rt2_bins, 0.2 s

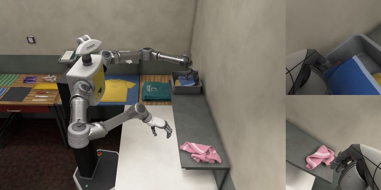R 615 -335 496, 18 0 -98, 98 1 18, 59, tips 12 13 134, 24 88 136, 6 89 135, -11 89 131. L 804 447 405, -21 -3 -98, -96 -15 21, 46, tips 14 -20 134, 24 -82 135, 7 -82 135, -11 -82 131. Base. Camera 649 -1256 1485, -13 79 -61, 99 16 0

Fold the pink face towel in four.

0 128 128 128 128 128 128 110 128 128 128 128 128 128 128 128 128 128 128 128 131 128 130 130 111 128 118 128 129 128 128 127 128 128 127 128 128 127 128 128 128 128
